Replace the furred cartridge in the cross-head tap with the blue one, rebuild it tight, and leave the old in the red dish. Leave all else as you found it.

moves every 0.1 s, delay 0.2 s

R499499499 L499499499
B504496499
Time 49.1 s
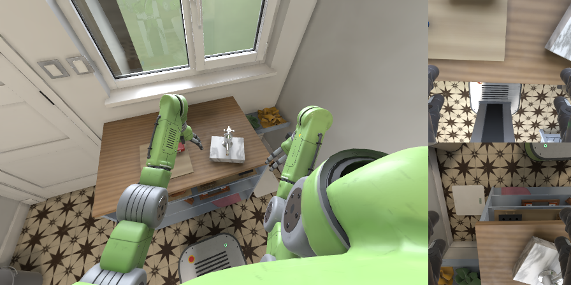C553 R577650337500600500405500468126t518426647i518574647m482574647r482426647e548615271 L466650352500600500595500532126t518574647i518426647m482426647r482574647e456603277

B513487495
L501500500 B524476491
B532467488
B537463487
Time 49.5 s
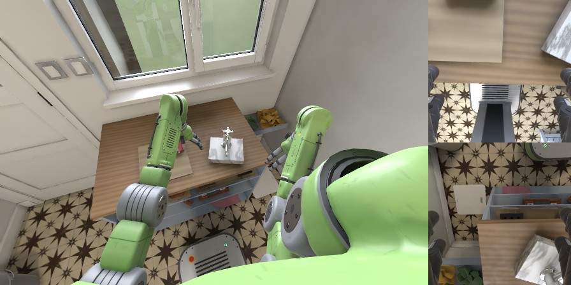C553 R578649339500600501405501468126t518426647i518574647m482574647r482426647e549615273 L467649354500600501595499533126t518574647i518426647m482426647r482574647e457603278

B535464487
B528472490
R498497494 B516484494
hold
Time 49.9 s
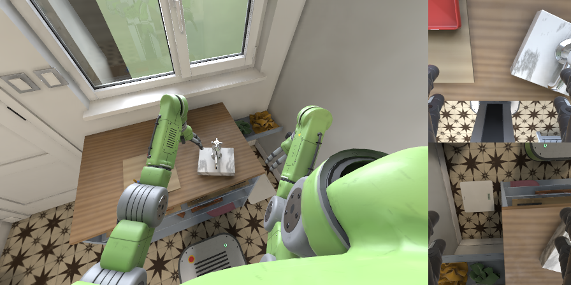C554 R576651336499600499405499468126t518426647i518574647m482574647r482426647e545614266 L466651350499600499595501532126t518574647i518426647m482426647r482574647e454603272

hold
hold
hold
hold
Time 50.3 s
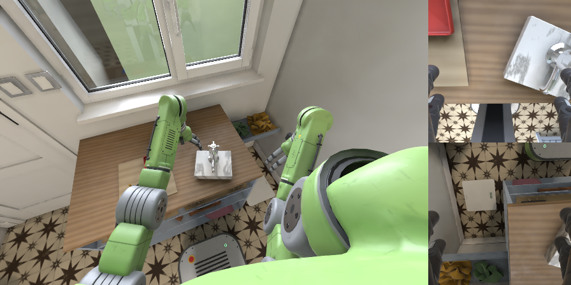C553 R578649338500600501405500468126t518426647i518574647m482574647r482426647e549615273 L467649353500600501595500533126t518574647i518426647m482426647r482574647e457603279

hold
hold
hold
hold
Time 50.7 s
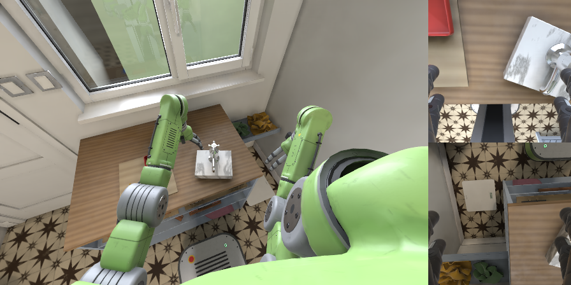C554 R577650337500600499405500468126t518426647i518574647m482574647r482426647e547615270 L466650352500600499595501533126t518574647i518426647m482426647r482574647e455603276

hold
R495499501500506500500t500503500i500498500m500498500r500502500 L498499498t500497500i500503500m500503500r500497500
R489500505500512500500t500508500i500492500m500492500r500508500 L497500498t500492500i500509500m500509500r500491500
R479500509500515500500t500512500i500488500m500488500r500512500 L494500495t500488500i500512500m500512500r500488500
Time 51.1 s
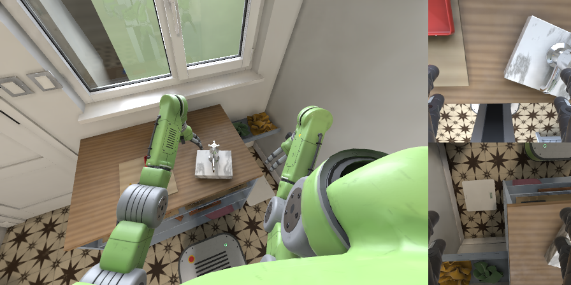C553 R577650338500600500404500470126t518427647i518573647m482573647r482427647e548615272 L466650352500600500595500532126t518573647i518427647m482427647r482573647e456603278

R469499511500516500500t500511500i500489500m500489500r500511500 L490500491t500489500i500511500m500511500r500489500
R460497513501516500500t500508500i500489500m500489500r500511500 L486500488t500492500i500511500m500511500r500489500
R455495514501515500500t500506500i500489500m500489500r500511500 L482501485t500494500i500511500m500511500r500489500
R454495515500515500500t500504500i500489500m500489500r500511500 L480501483t500495500i500511500m500511500r500489500
